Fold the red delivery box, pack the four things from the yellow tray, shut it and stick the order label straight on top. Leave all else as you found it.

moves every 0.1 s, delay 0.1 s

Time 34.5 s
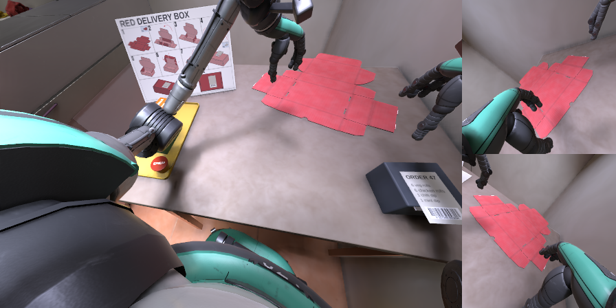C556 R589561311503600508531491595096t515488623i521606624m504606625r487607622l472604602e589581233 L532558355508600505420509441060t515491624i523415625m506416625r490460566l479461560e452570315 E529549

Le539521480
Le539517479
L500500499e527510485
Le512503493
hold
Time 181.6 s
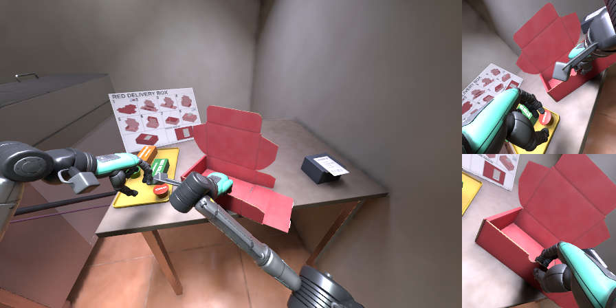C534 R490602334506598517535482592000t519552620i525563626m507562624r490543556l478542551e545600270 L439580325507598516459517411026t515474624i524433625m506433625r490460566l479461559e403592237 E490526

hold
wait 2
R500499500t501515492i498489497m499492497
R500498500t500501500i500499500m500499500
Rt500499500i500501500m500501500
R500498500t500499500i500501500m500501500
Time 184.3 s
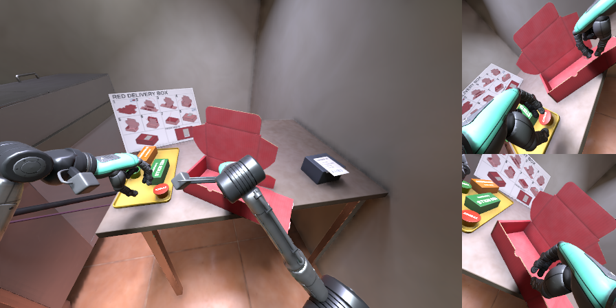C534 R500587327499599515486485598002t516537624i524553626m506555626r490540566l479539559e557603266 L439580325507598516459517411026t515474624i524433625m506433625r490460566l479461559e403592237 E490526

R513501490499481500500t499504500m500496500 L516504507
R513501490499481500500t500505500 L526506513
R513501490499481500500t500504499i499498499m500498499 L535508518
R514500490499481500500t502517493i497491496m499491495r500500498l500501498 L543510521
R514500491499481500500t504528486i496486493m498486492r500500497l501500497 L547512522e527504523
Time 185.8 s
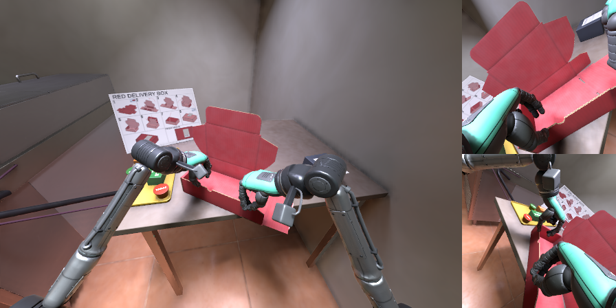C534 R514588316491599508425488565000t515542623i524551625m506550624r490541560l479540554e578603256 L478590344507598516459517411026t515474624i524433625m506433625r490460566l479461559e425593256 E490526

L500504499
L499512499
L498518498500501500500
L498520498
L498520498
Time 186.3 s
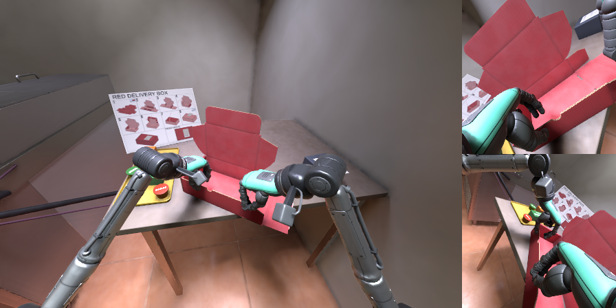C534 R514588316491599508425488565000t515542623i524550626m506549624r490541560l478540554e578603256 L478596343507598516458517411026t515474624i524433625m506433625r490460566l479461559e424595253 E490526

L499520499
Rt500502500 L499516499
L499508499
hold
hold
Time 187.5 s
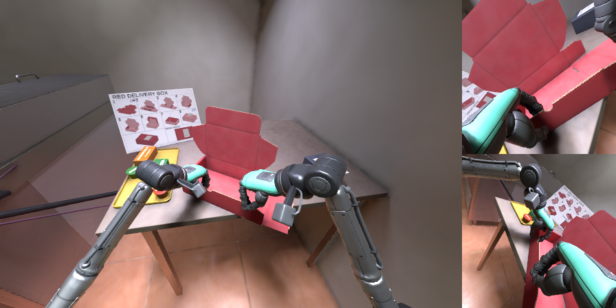C534 R514588316491599508425488565000t515542623i524550626m506550624r490541560l478540554e578603256 L477603343507598516458518411014t515469625i524442626m506439626r490460566l479461559e423597250 E490526

Lt500494500i500506500m500506500
Lt500495500i500506500m500506500
Lt500494499i500502499m500506499
Lt500494499
Lt501484494i498510496m499506496r500499499l500500499
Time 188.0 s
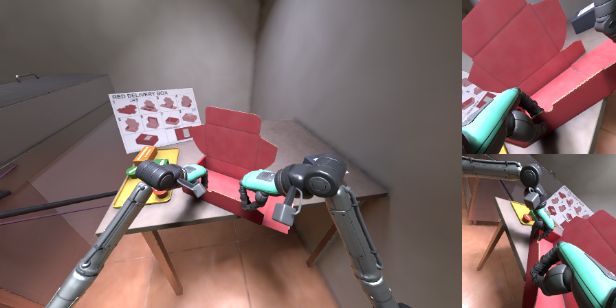C534 R514588316491599508425488565000t515542623i524550626m506550624r490541560l478540554e578603256 L477603343507598516458518411001t515463625i524447626m506447626r490460566l479461559e423597250 E490526

Lt504470486i495517493m499513492r500500497l500500497
Lt506460476i493523489m498519488
Lr500500497
Lt505460476m496519488r500500497l501499498
Lt507461477m497521487r500500497l501499498
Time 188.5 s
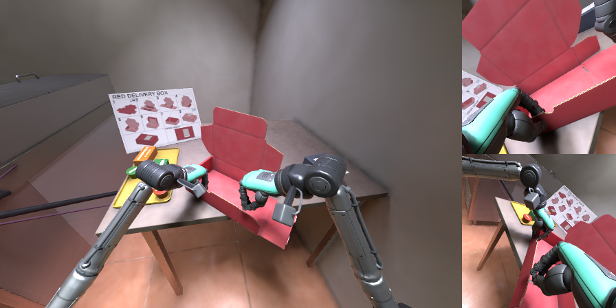C534 R514588316491599508425488565000t515542623i524550626m506550624r490541560l478540554e578603256 L477603343507598516458517411000t514460624i525450625m507447625r490460563l479461557e423597250 E490526

R500500500500499500500 L500499500500499500500t508461477r500500497l501499498
R501500504500497500500 L499496500500497500500r500500497l500500498
R503500510500493500500m500499500 L497493500500493500500
R506500518500488500500 L495494500500487500500r500499497l500500498
R507499524500484500500t500503500i499498499 L494498500500484500500
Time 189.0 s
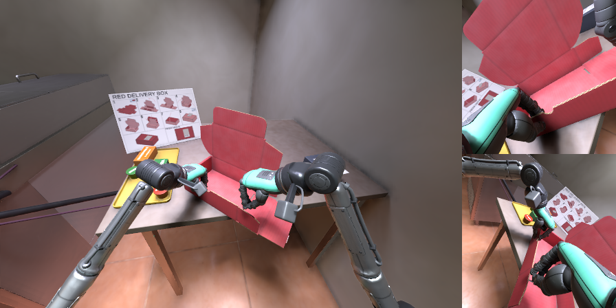C534 R514588318490599507421488560000t515542623i524550626m506550625r490541560l478540554e579602259 L476601343506598516464517408000t513460624i524450625m506447625r490460559l479460553e424597250 E490526

R505499519500487500500 L496500500500487500500
R502500510500493500500 L498500501500493500500i493521489m498521486r500499499l500499499
L499501500
R500499500t500502499 L499503499
Lt509461476r499498499
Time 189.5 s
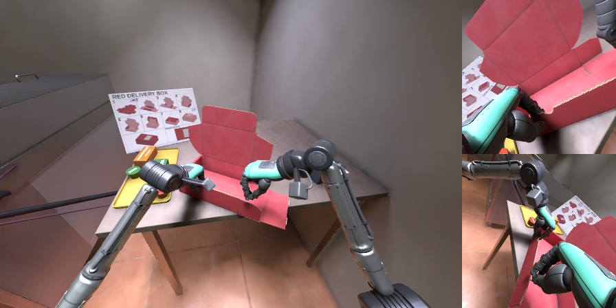C534 R516588325489599505413488547000t515542624i524551626m506550625r490541560l478540554e579599264 L475601343504598517478517404000t513460624i524450625m507447625r490459557l478459551e426598249 E490526

L500501500
hold
R500500500
L500500500500501500500
L498503499500507500500
L496505499500513500500
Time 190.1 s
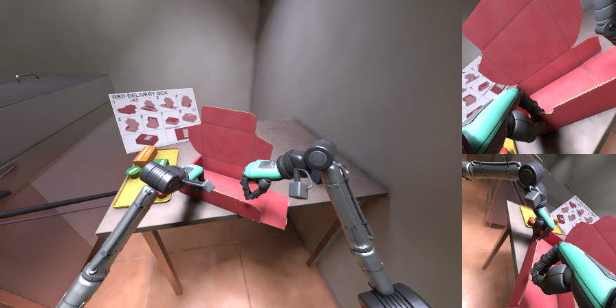C534 R516588325489599505413488548000t515542624i524551626m506550625r490541560l478540554e579599264 L475602343504598517477517404000t514460624i524450625m507447625r490457556l478459551e425598249 E490526

L496507499500513500500
L497508499500509500500
L497510499t509461477i492523488
Ri500498499 L498511499
L498512500
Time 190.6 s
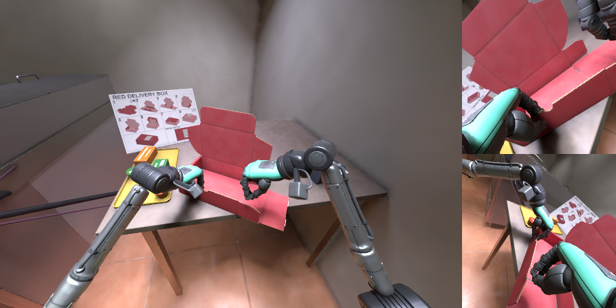C534 R516588325489599506413488548000t515542624i524551626m506550625r490541560l478540554e579600264 L474603343507598517462519409000t515459624i525449626m507448625r490457556l478459551e421598248 E490526

hold
L498512500t506461477m498519489
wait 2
Re492504499 L498513500
Re479509498
Re470512496
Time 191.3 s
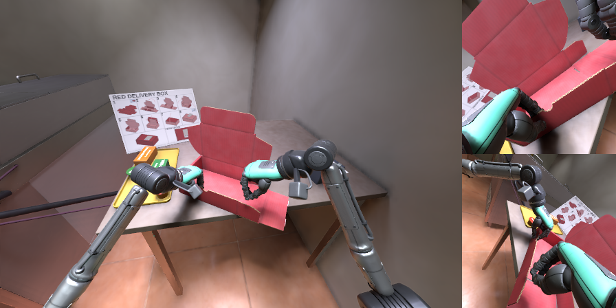C534 R516588325489599506413488548000t515542624i524551625m506550625r490541560l478540554e575601264 L474603343508598518462519409000t515459623i525448626m506448625r490457556l478459551e421598248 E490526

Re468511496
Re469508497
hold
Re491502499
hold
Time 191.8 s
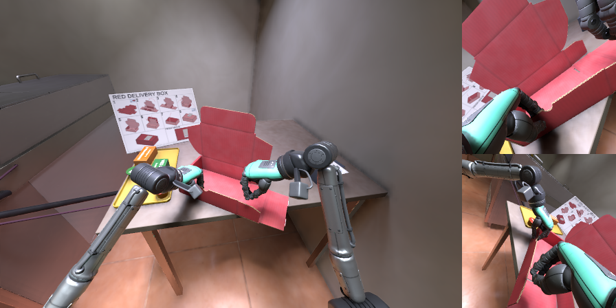C534 R516587325489599506413488548000t515542624i524551625m506550625r490541560l478540554e563604262 L474603343508598518462519409000t515459623i525448626m506448625r490457556l478459551e421598248 E490526

hold
R492502488500508500500e510503489
R485505475501515500500e513508476 L498514500
R485510474502517501500
R490516483502516503500
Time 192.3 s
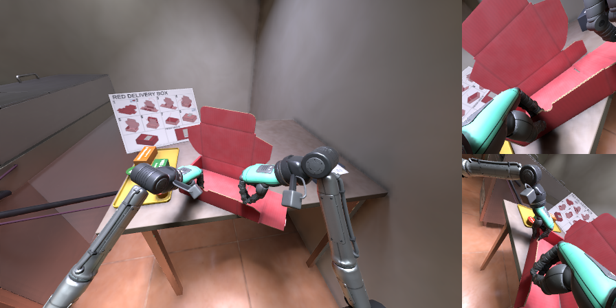C534 R512589318490599508420487559000t515542624i524551625m506550625r490541560l478540554e566607254 L474603343508598518462519409000t515459623i525448626m506448625r490457556l478459551e421598248 E490526

R495523492503515505500
R499527498505513505500
R502526501505511504500
R504522503505509504500e514498465
R509515507503505503500e523494480
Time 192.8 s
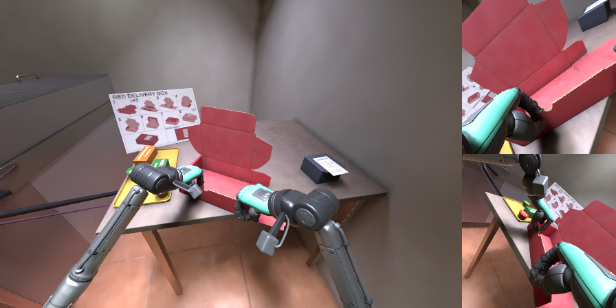C534 R511599315486598517436478574000t515542624i524551625m506550625r490541560l478540554e568610235 L474603343508598518462519409000t515459623i525448626m506448625r490457556l478459551e421598248 E490526

R514509510503500502500e523493492
R516504514502496502500
R515503517501494502500
R513500521501494501500
R510500523502494501500
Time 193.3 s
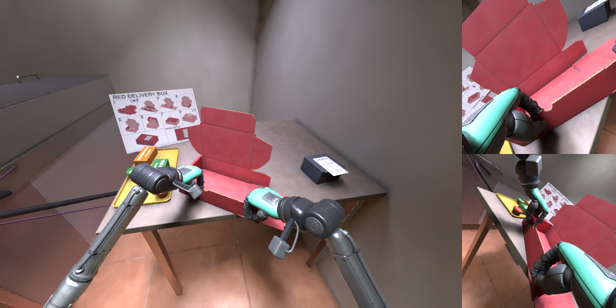C534 R518603321481596521436471571000t515542624i524551625m506550625r490541560l478540554e579607233 L474603343508598518462519409000t515459623i525448626m506448625r490457556l478459551e421598248 E490526

R506500524502494502500
R502500525501494502500
R497500524501494501500t500501499m499500500
R492501523501494501500
R488501521501493502500
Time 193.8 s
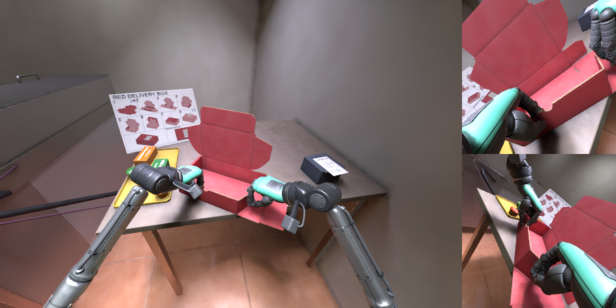C534 R519603332476595522429468563000t515542623i524550625m505549625r490541560l478540554e580606244 L474603343508598518462519409000t515459623i525448626m506448625r490457556l478459551e421598248 E490526

R486501519501493502500
R483501516501492501500m501500500
R480501513501492501500
R478501509501492501500e488500516
R477501505500492501500
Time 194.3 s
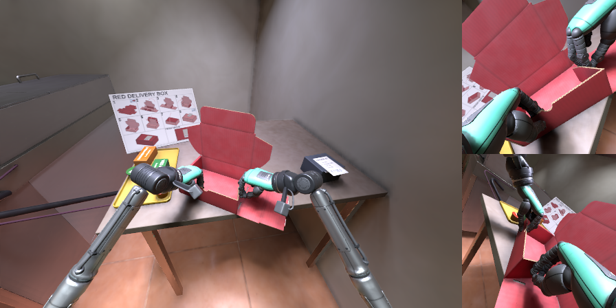C534 R511603340471594520422465552000t515541623i524550625m506549625r490541560l478540554e576605254 L474603343507598518462519409000t515459623i525448626m506448625r490457556l478459551e421598248 E490526

R478501501500492501500
R480500497501492501500t501503500
R482500494501493501500
R485501494500494501500
R489501496500495501500t500502499
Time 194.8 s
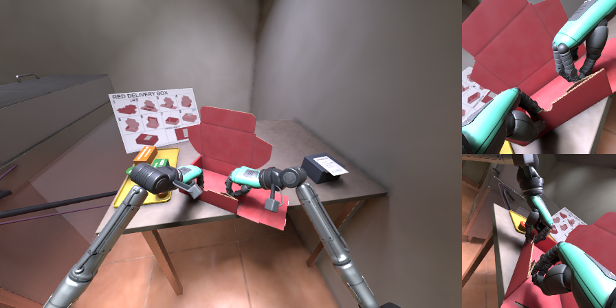C534 R502603339467593517417463541000t515542624i524550625m506550625r490541560l478540554e573604257 L474603343508598518462519409000t515459623i525448626m506448625r490457556l478459551e421598248 E490526

R492501497
Rm500499499
R498502500
R504502503499502499500
R511502506499505499500
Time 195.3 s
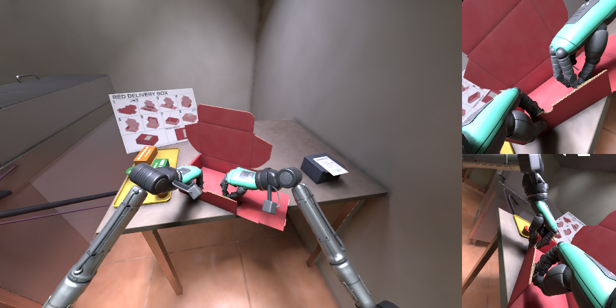C534 R499603337466593516415462537000t515541624i523548624m506549625r490541560l478540554e573604258 L473603343507598518462519409000t515460624i524450626m506449624r490457556l478459551e421598248 E490526

R518501508499508499500m500499500
R523499509499510499500
R524497505499510498500
R525495501500510499500
R526491497501507501500e509502483
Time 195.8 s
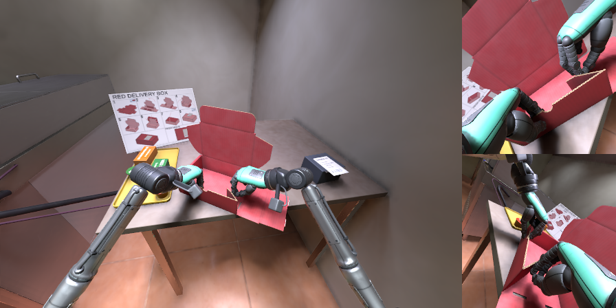C534 R508602340469593519420464549000t515541623i524550625m506550625r490541560l478540554e576604255 L474603343507598518462519409000t515460624i524449626m506448625r490457556l478459551e421598248 E490526

R529488494502504504500
R533485493505500508500
R534484493508496511500
R523489496506496508500
hold
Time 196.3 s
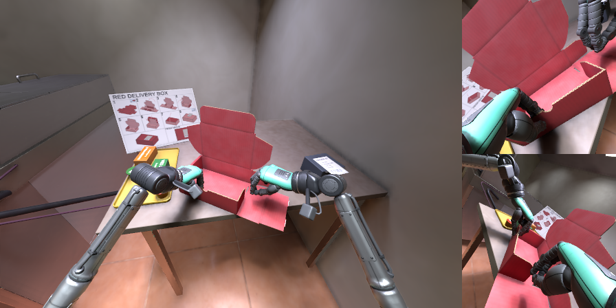C534 R525594336459587528428451548000t515541623i524550625m506550625r490541560l478540554e583605243 L474603343507598518462519409000t515460624i524449626m506448625r490457556l478459551e421598248 E490526

R500501502
hold
R503502504500500501500
R519508512503500506500
R538515521507500511500e494504492
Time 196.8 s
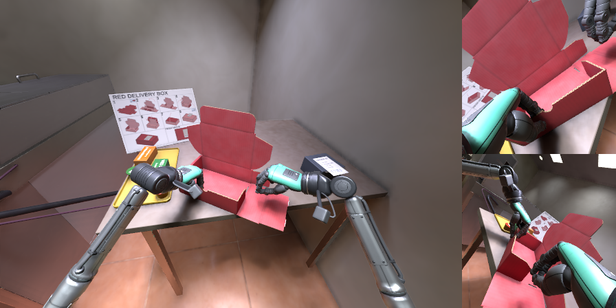C534 R526594336458586528428449547000t515541623i524550625m506550625r490541560l478540554e583605243 L474603343508598518462519409000t515460624i524449626m506448625r490457556l478459551e421598248 E490526

R547517528509501513500
R545517532508501512500
R537515538505500508500
R530513543503500505500
R521511544
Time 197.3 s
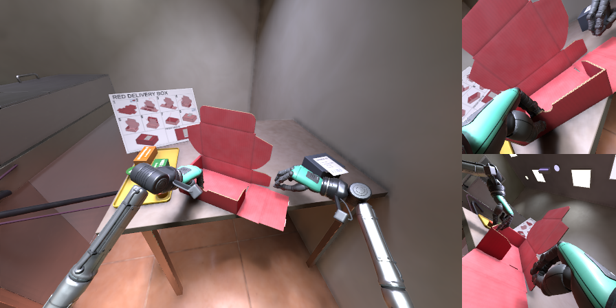C534 R547601352442572538440430539000t515541623i524550625m506550625r490541560l478540554e581604250 L474603343507598518462519409000t515460624i524449626m506448625r490457556l478459551e421598248 E490526

R511511540t500503499
R499510529
R490510520
R483510512
R480510508499501500500
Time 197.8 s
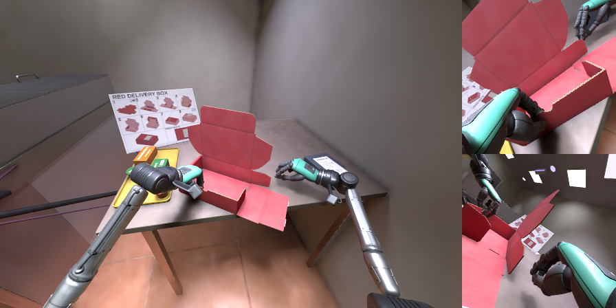C534 R549606368441571539441429539000t515542623i524550625m506550625r490541560l478540554e579600262 L474603343507598518462519409000t515460624i524449626m506448625r490457556l478459551e421598248 E490526

R480509503497501501500
R483507498494500503500
R486505491490500505500
R489504486488500507500
R489502483488501507500
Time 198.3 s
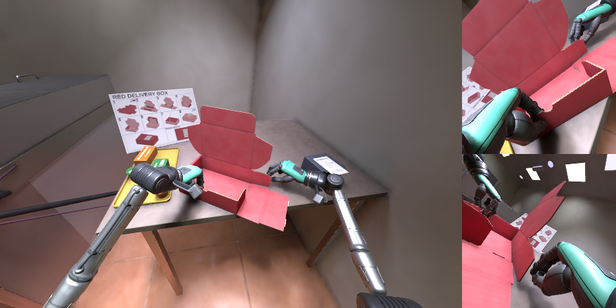C534 R541609367438571533444430545000t515542623i524550625m506550625r490541560l478540554e576602261 L474603343507598518462519409000t515460624i524449626m506448625r490457556l478459551e421598248 E490526

R489501482491502505500
R488502481495504503500
R487502480499504501500
R484502482502505498500
R482501485504505497500
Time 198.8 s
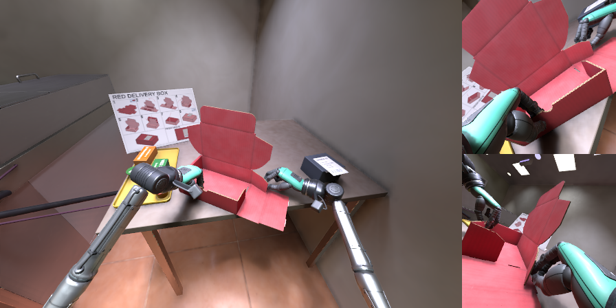C534 R535610355434570529452432556000t515542623i524550625m506550625r490541560l478540554e574607248 L474603343507598518462519409000t515460624i524449626m506448625r490457556l478459551e421598248 E490526

R479500488505505496500
R478499492505505495500
R476498497505506495500e495502486
R476497501505506495500e500501490
R476496505506508494500t500503500e497501494
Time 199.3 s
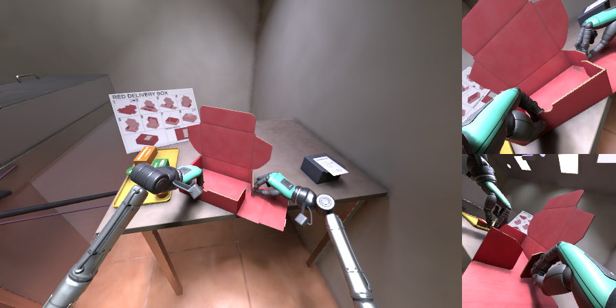C534 R524609351444572541452431555000t515542623i524550625m506550625r490541560l478540554e571609239 L474603343507598518462519409000t515460624i524449626m506448625r490457556l478459551e421598248 E490526

R477497509505511494500e494502496
R479497513504512496500e491502499
R481497515503513497500t500503499e486503502
R483497517502513498500e480503504
R485499518501512499500e476503506
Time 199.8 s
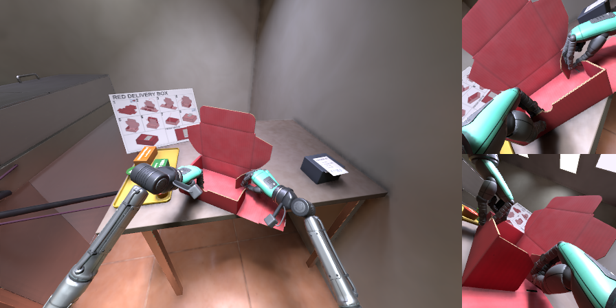C534 R514607357459572556458431559000t515542624i524550625m506549625r490541560l478540554e565610239 L474603343507598518462519409000t515460624i524449626m506448625r490457556l478459551e421598248 E490526

R490501519500511500500e476502507
R493502518500510500500e479501507
R496501514500508500500e486500505
R497501509e494500504
R500501504e503499503
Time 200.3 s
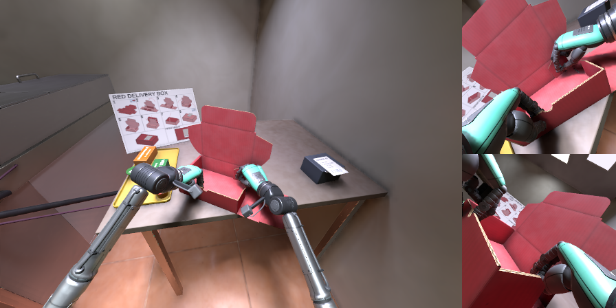C534 R511606364469572563469430564000t515541624i524550625m506548625r490541560l478540554e556611242 L474603344507598518462519409000t515460624i525449626m506448625r490457556l478459551e421598248 E490526

R502502501499499499500e512499503
R504502495499495499500e527498501
R507502488500491500500
R511502482499487501500
R514502480498485501500
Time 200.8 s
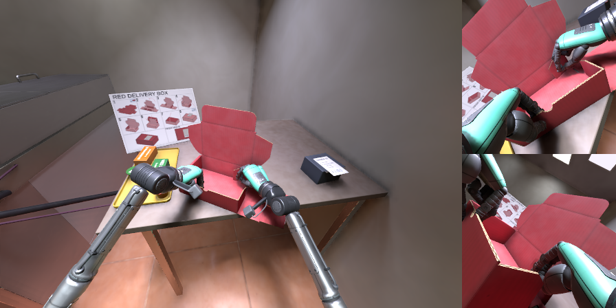C534 R512606360465572560464430562000t515542624i524550625m506549625r490541560l478540554e572609242 L474603343508598518462520409000t515460624i525449626m506448625r490457556l478459551e421598248 E490526

R518504481497483503500e572470506
R523504483497483504500e565466505
R531500484497484503500e548471499
R535493482499484501500e529482490
R539484479503484499500e519488485
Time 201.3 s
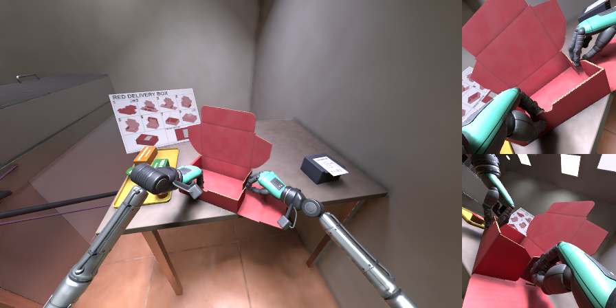C534 R522607351448572547452431554000t515542624i524550625m506550625r490541560l478540554e596597243 L473603344508598518462520409000t515460624i525449626m506448625r490457556l478459551e421598248 E490526

R539480478505485498500
R526485485504490498500
hold
R501500500500498500500
hold
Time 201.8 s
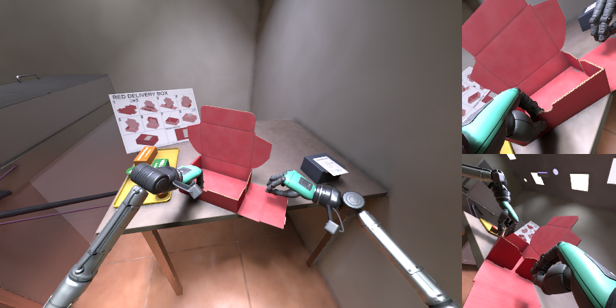C534 R536600342441571540441429539000t515542624i524550625m506550625r490541560l478540554e602593237 L474603344508598518462520409000t515460624i525449626m506448625r490457556l478459551e421598248 E490526

hold
hold
hold
R499501503
R499502504
hold
